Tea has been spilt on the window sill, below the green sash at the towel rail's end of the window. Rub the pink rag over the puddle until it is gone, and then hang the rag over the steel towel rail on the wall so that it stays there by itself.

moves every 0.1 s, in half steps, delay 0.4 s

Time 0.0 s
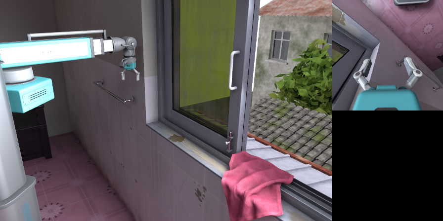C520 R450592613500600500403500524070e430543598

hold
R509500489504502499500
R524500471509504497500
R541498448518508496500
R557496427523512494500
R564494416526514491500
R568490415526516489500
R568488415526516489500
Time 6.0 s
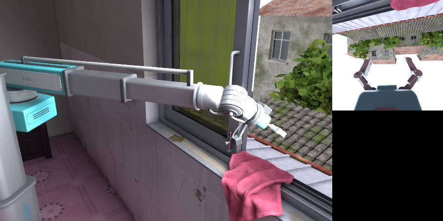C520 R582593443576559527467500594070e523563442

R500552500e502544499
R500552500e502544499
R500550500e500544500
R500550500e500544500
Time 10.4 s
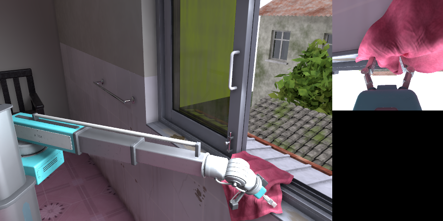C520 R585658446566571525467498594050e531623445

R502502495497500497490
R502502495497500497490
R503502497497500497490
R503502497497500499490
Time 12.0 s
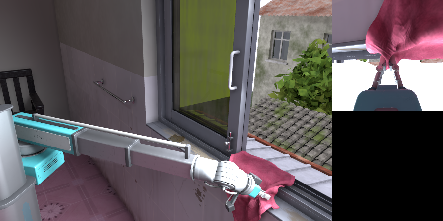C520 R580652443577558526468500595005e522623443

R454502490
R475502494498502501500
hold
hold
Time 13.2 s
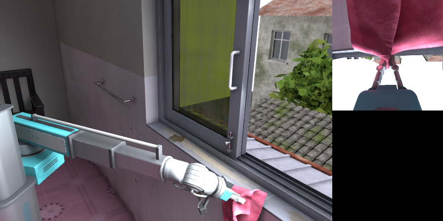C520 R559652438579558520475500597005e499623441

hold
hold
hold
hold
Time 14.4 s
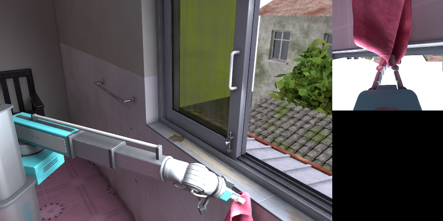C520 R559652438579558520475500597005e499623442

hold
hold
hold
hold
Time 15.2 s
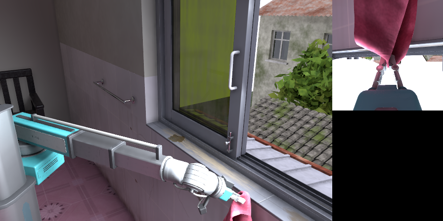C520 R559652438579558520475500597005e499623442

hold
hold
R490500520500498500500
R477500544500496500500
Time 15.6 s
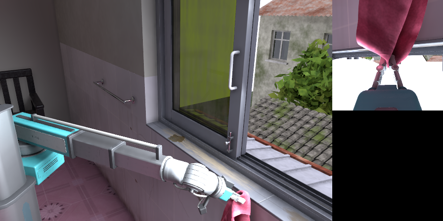C520 R559652438579558520475500597005e499623441

R463500570500494500500
R455500585500494500500
R450500595500492500500
R450500595500490500500
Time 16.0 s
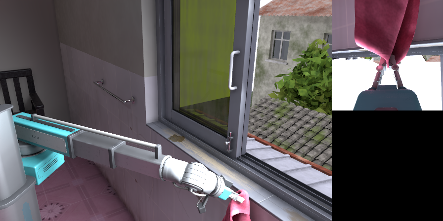C520 R557652443579558521474500596005e497623445

R450502595501490502500
R450502595501492502500
R450500595500492500500
R450500595500490500500
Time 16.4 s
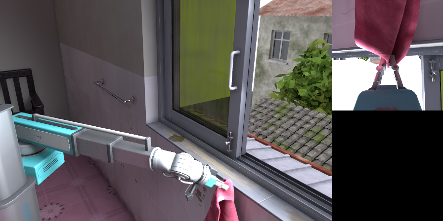C520 R546652462577558526468500595004e487623461

R450500595500490500500
R452500595500490500500
R455500596500490500500
R458500599501492502500
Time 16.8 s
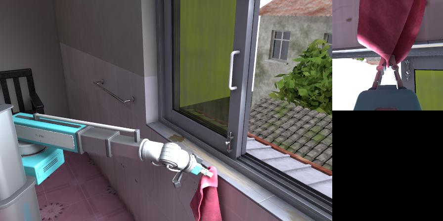C520 R537652480576558529464500593004e479623474

R466500598501492502500
R475500598500492500500
R484500594500492500500
R492500594500492500500
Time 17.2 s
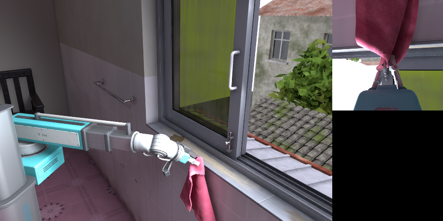C520 R526652504573559535457500590004e466623495

R500502593501492502500
R505502594501494502500
R509502592500494500500
R508502590499494503500
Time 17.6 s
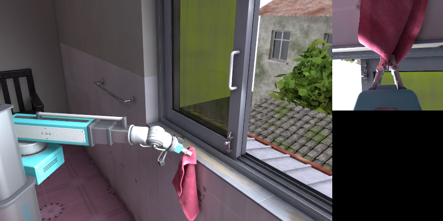C520 R522652525571559538453500588004e463623511

R503506583498496505500
R498510573496496508500
R492516564494498508500
R491516558495498510500
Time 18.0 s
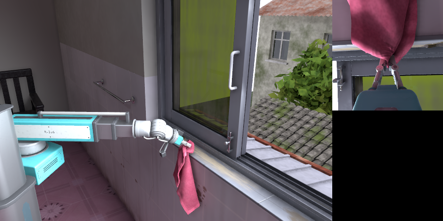C520 R523653542569560540450500586004e464623523

R491514548495498510500
R491510535496500508500
R483506538498500505500
R474504547
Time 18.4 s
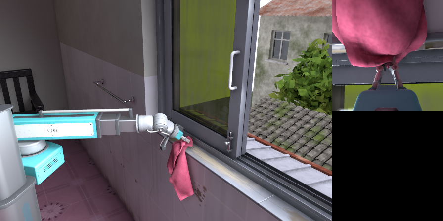C520 R522655558565565539448500586004e466623537

R466504560
R459504571
R457504576
R457504578
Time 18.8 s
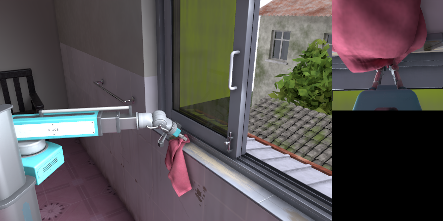C520 R519657566563568537449500586004e465623545

R470504574
R487504561
R514504527
R538502487
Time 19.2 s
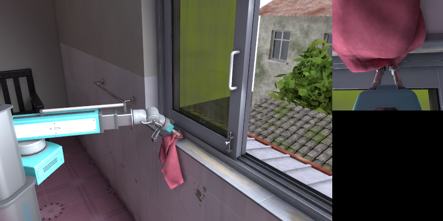C520 R510657582563568537449501586004e455623559

R554502454501498502500
R557504434
R561504426
R559504425
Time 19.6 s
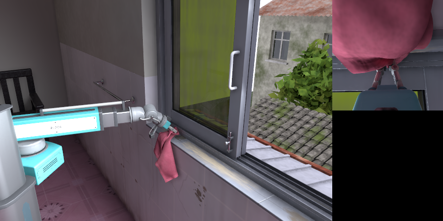C520 R510657588562569538448500586004e456623563

R545504427
R520504436
R487504469
R458504506
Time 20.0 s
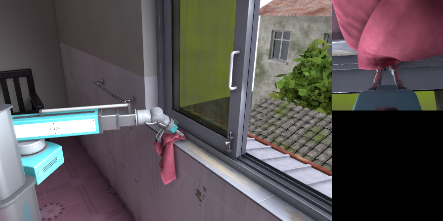C520 R519657573562569539447499585004e465623551

R447504542
R446504565
R452504576
R457502578
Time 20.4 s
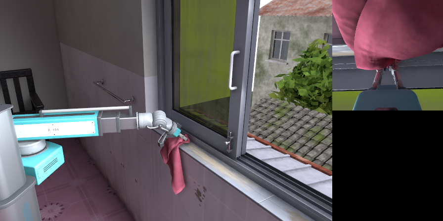C520 R517657567563568538448500586004e462623546

R474504577
R496504569
R529502534
R553502494
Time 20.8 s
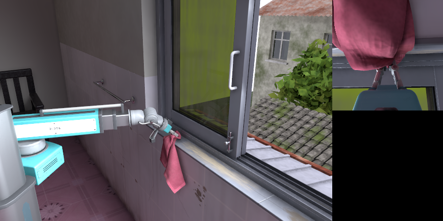C520 R507657581563568537449501586005e452623558

R562504458
R560502435
R562504428
R562504428
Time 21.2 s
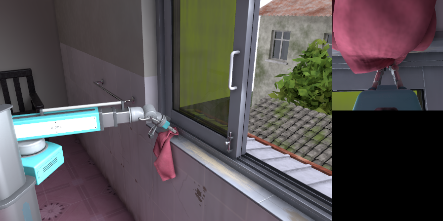C520 R510657588562569538448500585004e456623563

R558504435
R549504451
R526504489
R502504529
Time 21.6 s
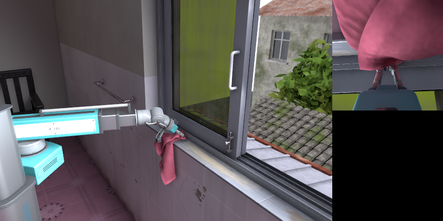C520 R518657575561569539447499585004e463623554

R482504559
R467502583
R464502586
R464502586
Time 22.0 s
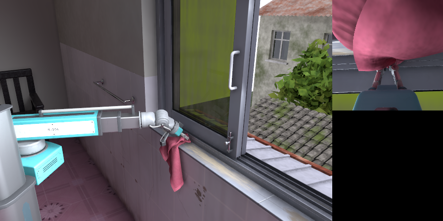C520 R522657569562569537448501586004e467623549

R462504579
R459504571
R457502566
R452502563
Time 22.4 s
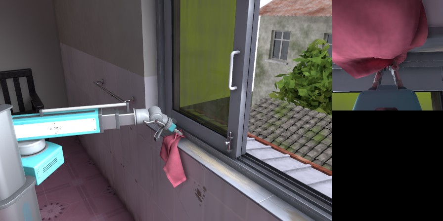C520 R512657584563569537449501586004e458623561

R449504560
R451504555
R468504536
hold
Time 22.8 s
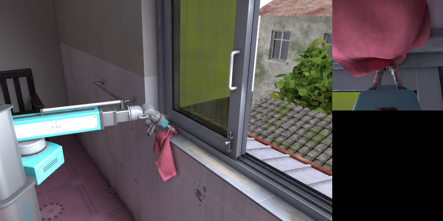C520 R504657596563568537449501586005e451623569

hold
hold
hold
hold
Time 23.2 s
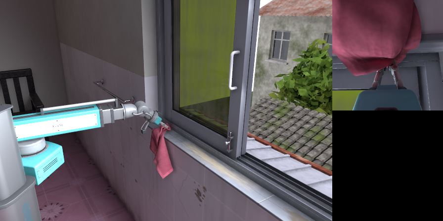C520 R496657604563568537449501586005e443623577

hold
hold
hold
hold
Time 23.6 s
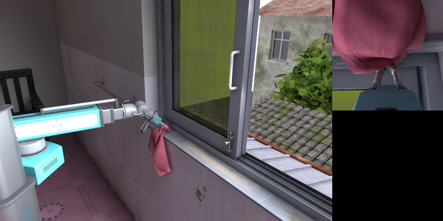C520 R496657604563568537448501586004e443623577

hold
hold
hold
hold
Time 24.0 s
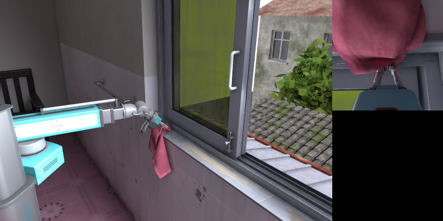C520 R496657604563568537448501586004e443623577

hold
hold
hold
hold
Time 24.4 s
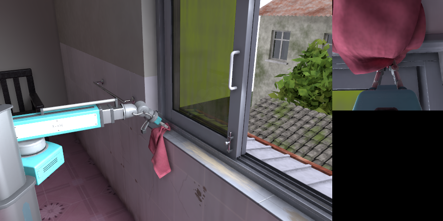C520 R496657604563568537448501586004e443623577

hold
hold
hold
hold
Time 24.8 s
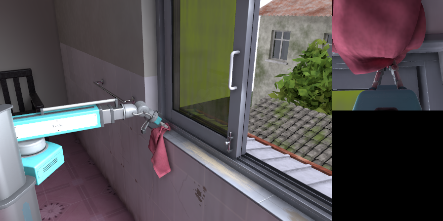C520 R496657604563568537448501586004e443623577

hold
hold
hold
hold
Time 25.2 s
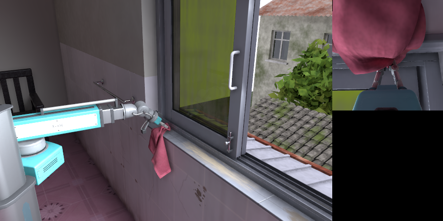C520 R496657604563568537448501586004e443623577

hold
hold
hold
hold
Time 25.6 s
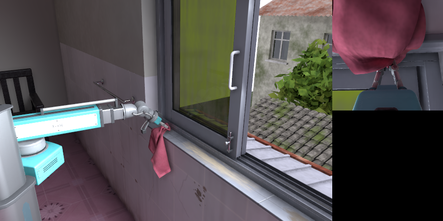C520 R496657604563568537448501586004e443623577

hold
R499500504
R499496504
R499488504e503486501
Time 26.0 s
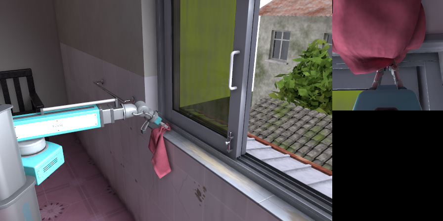C520 R496657604563568537448501586004e443623577

R501478502e502478499
R502470499e502470499
R502462499e502464499
R500456500e499458498
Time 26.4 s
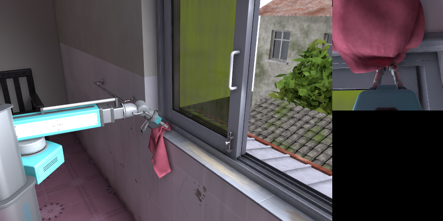C520 R496656605562569537448500586004e443623577

R500452500e497456499
R500446500e497456497
R500442500e495456498
R500446500e497456497
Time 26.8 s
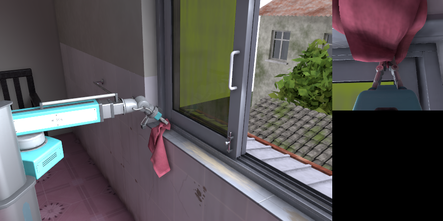C520 R496649605562569537448500586004e443617577

R500446500e499456498
R500446500e499456498
R500446500e499456498
R500448500e500456500
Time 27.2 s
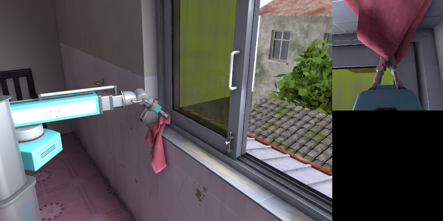C520 R496637605563568538448500585004e443604577

R500450500e500456500
R500448500e500456500
R500448500e499456498
R500448500e499456498
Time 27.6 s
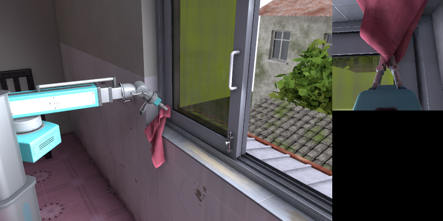C520 R496628605563568538448500585004e443597577

R500448500e499456498
R500446500e497456499
R500446500e497456499
R500446500e497456499
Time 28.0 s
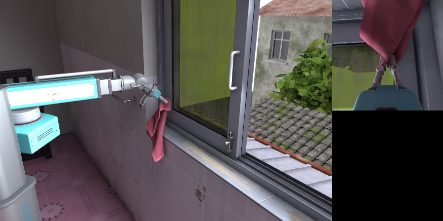C520 R496618605563568538448500585004e443587577

R500448500e500456500
R500448500e500456500
R500448500e500456500
R500448500e500456500
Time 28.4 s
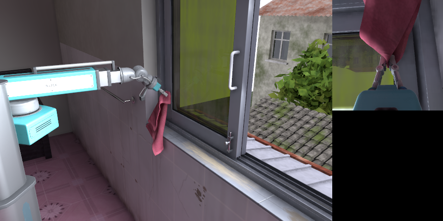C520 R496608605563568538448500585004e443577577

R500446500e497456499
R500448500e499456498
R500446500e497456499
R500448500e500456500
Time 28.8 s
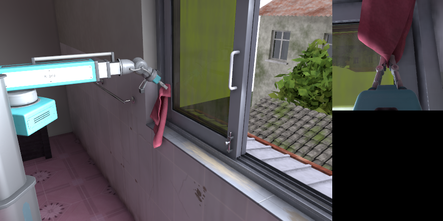C520 R496597605563568538448500585004e443564577

R500450500e500456500
R500448500e497456499
R500446500e497456499
R498448501e497456499
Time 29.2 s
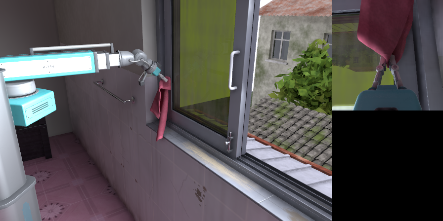C520 R496588605563568538448500585004e443557577

R500448500e497456499
R500448500e500456500
R500452500e500456500
R500460500e503456501
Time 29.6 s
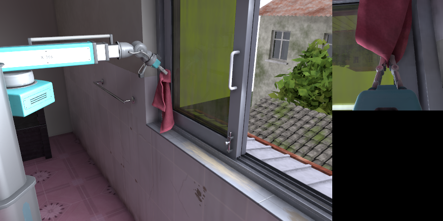C520 R496578605563568538448500585004e443547577

R500468500e503464501
R500478500e500478500
R500486500e500488500
hold
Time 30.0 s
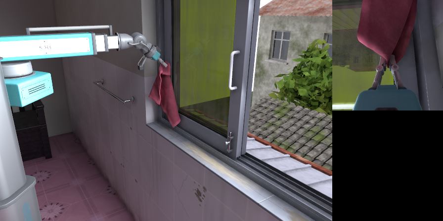C520 R496568605562569538448500585004e443534577

hold
hold
hold
hold
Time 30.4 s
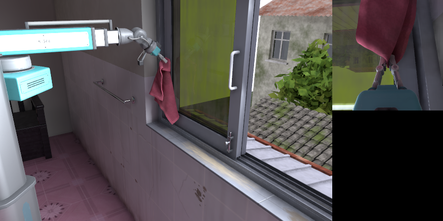C520 R496564605562569537448500585004e443531577

hold
hold
hold
hold
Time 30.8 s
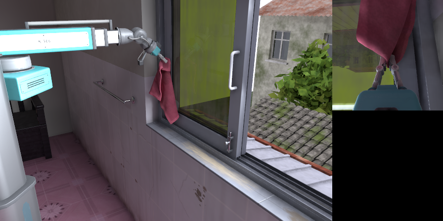C520 R496564605562569537448500585004e443531577

hold
hold
hold
R478500503
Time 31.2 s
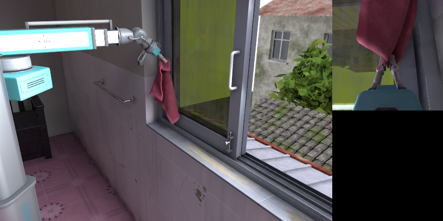C520 R496564605562569537448500585004e443531577

R453500510
R423498516
R407502517499498503500
R411516518493498511500
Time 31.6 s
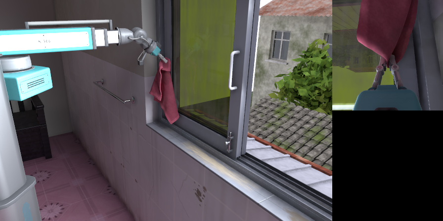C520 R496565605562569537448500585004e443531577

R422528520486498522500
R426536532484498527500
R424534543485496529500
R423522558488494521500
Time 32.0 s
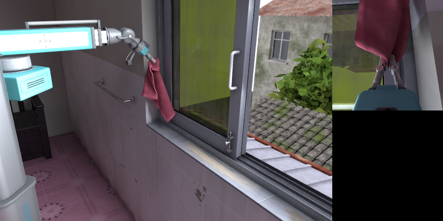C520 R477566609559572536448500585004e426531579

R427510572493492511500
R434500584500490500500
R440492589506488494500
R444486589509488490500
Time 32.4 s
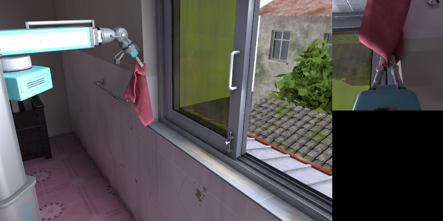C520 R460572618545585529446500584004e418531589

R444482589513488487500
R444476589515488482500
R444470589516488480500
R447464586520490478500
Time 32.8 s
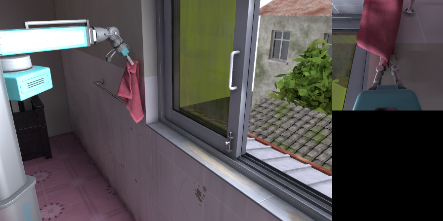C520 R448571634545583533441500581004e410531599

R450460583524490477500
R456454574525490474500
R461450564525492474500
R464450561524494477500
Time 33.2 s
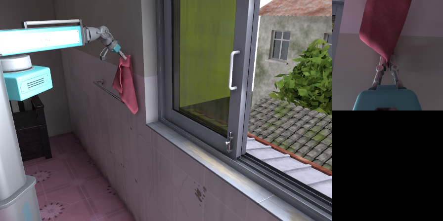C520 R436566653552573544435501576004e398531610

R466456560521494480500
R466470567514494485500
R465484571507494491500
R466492573505496496500
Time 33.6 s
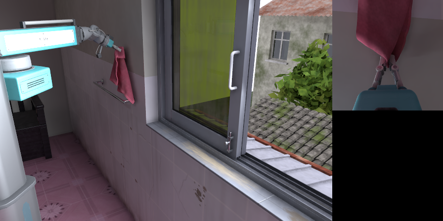C520 R427557668561553559431500572004e386531617

R468494568504496499500
R470496567
R473498569
R474500570
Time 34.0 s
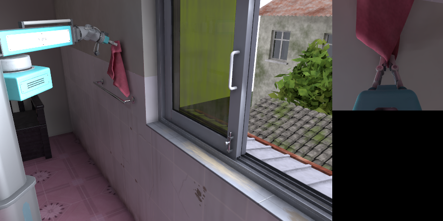C520 R418551685564542565428500570004e378531630

R475500568
R481500555
R486498539
R492498520
